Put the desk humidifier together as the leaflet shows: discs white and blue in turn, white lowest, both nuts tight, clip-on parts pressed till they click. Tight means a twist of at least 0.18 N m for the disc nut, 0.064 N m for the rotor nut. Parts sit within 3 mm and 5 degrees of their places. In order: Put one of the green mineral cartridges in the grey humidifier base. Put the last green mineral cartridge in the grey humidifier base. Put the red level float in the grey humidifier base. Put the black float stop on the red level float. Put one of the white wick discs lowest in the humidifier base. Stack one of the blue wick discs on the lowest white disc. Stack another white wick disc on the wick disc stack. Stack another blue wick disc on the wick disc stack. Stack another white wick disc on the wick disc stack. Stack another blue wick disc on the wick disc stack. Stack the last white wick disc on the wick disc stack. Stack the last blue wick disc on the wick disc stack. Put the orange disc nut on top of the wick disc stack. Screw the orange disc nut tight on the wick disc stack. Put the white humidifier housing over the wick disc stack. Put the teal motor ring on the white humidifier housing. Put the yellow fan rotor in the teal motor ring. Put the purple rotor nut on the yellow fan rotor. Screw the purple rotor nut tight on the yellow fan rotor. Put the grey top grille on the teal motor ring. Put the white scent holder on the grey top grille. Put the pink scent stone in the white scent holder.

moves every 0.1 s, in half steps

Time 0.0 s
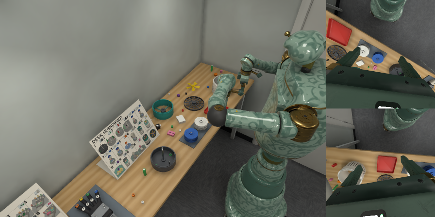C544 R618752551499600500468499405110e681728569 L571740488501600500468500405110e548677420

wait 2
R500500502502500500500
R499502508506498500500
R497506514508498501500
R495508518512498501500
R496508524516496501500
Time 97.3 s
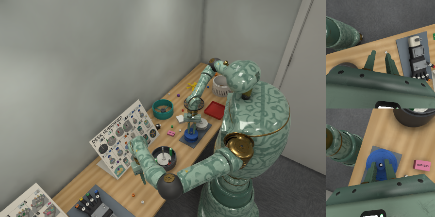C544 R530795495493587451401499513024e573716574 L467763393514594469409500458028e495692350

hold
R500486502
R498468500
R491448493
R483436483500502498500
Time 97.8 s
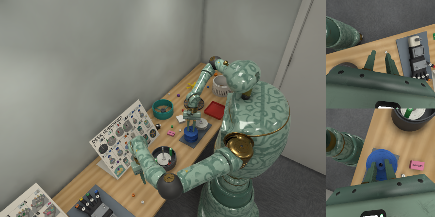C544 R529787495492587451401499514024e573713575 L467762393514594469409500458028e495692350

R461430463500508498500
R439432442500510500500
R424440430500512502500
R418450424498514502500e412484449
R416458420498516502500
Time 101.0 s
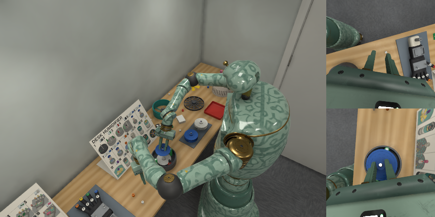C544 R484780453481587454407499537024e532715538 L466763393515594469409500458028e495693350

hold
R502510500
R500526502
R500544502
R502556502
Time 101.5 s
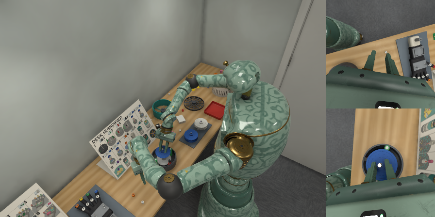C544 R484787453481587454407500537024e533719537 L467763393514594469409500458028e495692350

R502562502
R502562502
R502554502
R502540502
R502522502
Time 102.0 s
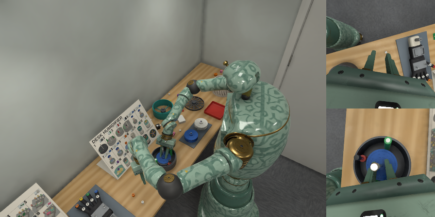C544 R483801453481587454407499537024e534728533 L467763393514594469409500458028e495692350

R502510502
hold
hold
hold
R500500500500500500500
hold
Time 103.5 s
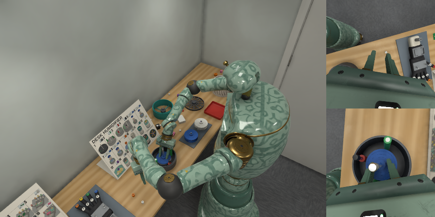C544 R483801453481587454407500537035e534728533 L467763393515594469409500458028e495692350

hold
R502494500
R502480500
R502462502
R502432500
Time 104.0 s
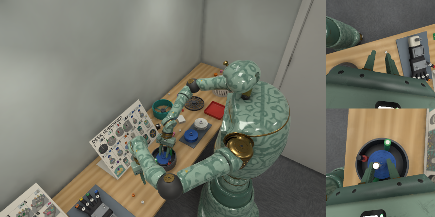C544 R484795453481587454407499537035e534726534 L467763393515594469409500458028e495692350

R500408500
R500400500
R502406500
R509424507502494498500
R522444520502488498510
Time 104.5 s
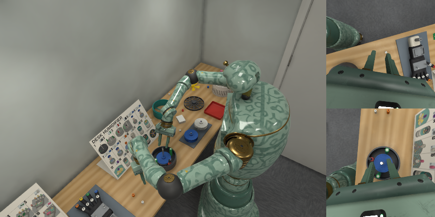C544 R485772455482587454406499535037e532712539 L467763393515594469409500458028e495692350

R546460545502478500500
R567472569502468500500
R585486584504456498500
R593496591504448498500
R595504595506442498500
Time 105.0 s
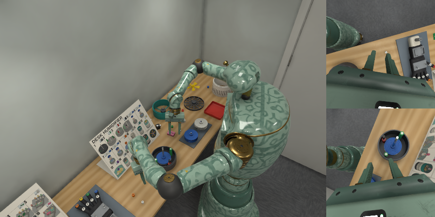C544 R505767475499588453400498499045e544705557 L467763393515594469409500458028e495692350

R598510597506436498500
R598514597506434498500
R596520599506436498500
R594524597506438500500
R594528597506440500500
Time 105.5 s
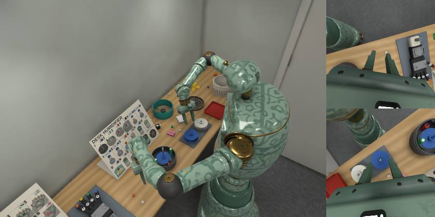C544 R528771498520590462414498449045e562701571 L467763393515594469409500458028e495692350

R592534597506446500500
R585540592506454500500
R570540575504466500500
R552540556502476500500
R535540535
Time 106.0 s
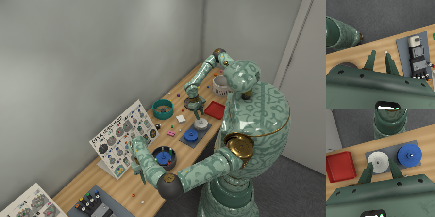C544 R548782520531591474439498421045e579701578 L467762393515594469409500458028e495692350

R520536521
R509524509
R502512504
R500506500
hold
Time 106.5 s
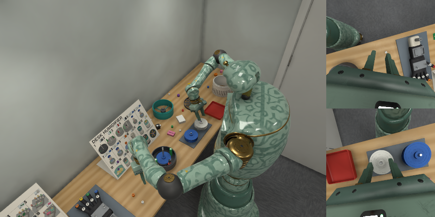C544 R550787521531592475439499421045e580703578 L467763393514594469409500458028e495692350

hold
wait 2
R502510500
R506522502
R506534502
R502542500e481512493
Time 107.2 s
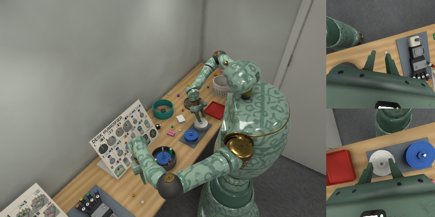C544 R550792522531592475439499421045e579705578 L467763393514594469409500458028e495692350

R502540500500498500500e481512493
R500530500
R500518500
R500510500
hold
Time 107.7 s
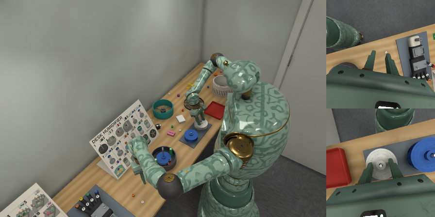C544 R550799522532591475439499420045e576708576 L467762393514594469409500458028e495692350

hold
R502500500500500500460
R502500500500500500460
R502500500500500500470
R500500500
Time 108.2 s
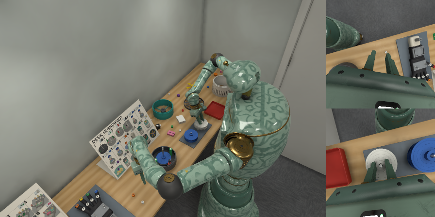C544 R550799522532592475439499420025e576708576 L467763393514594469409500458028e495692350

hold
hold
R500480500
R500460498
R498444496500502500500
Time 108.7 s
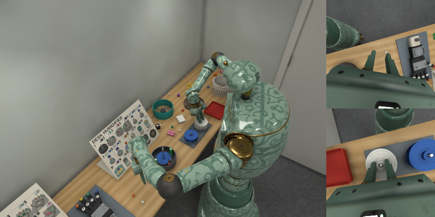C544 R550795522531592475439499420025e578706577 L467763393515594469409500458028e495692350

R493438490500504500500
R472436470500510500500
R448440446500516500500
R428446423500522500500
R417452412498528500500
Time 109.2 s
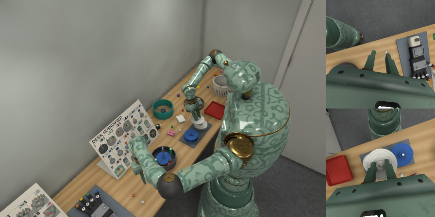C544 R540779511528592473431500428025e570701575 L467763393514594469409500458028e495692350

R413458406498534500500
R410464405498536502500e418498452
R408470403498538502500
R406474401498540502500
R406480403498538502500
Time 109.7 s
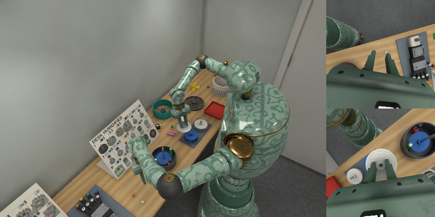C544 R516770486519592465411501454025e548701561 L467763393514594469409500458028e495693350

R407482405498536504500
R405488405498534504500
R407496405498530502500
R415508412500524502500
R426516425500518504500
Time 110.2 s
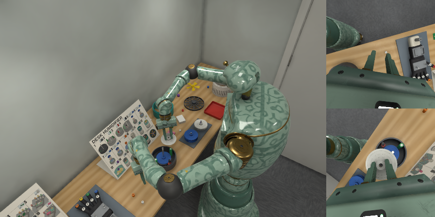C544 R492768461509592461402501481025e531704538 L467763393514594469409500458028e495693350

R450526452500512504500
R472532474
R487526491
R496514498
R500506502
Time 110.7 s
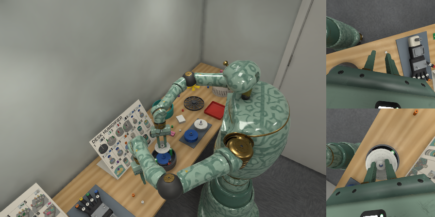C544 R484774453505592461401500486025e527708529 L467763393514594469409500458028e495693350

hold
hold
R500500500
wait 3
R502502500
R502506500
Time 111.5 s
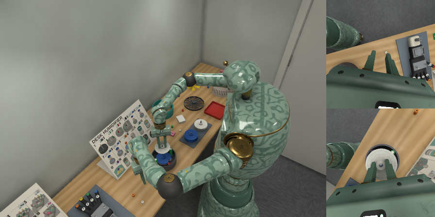C544 R484775453505592461401499486025e527709529 L467763393515594469409500458028e495693350

R502508500
R502510500
R502512500
R500510500
R500508500
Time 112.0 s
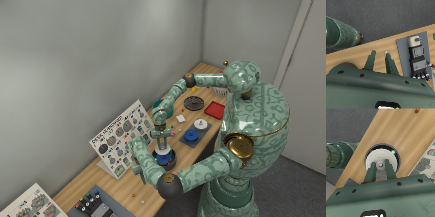C544 R484777453505592461401500486025e527711528 L467763393515594469409500458028e495693350

R502510500
R502510500
R500510500
R500508500
hold
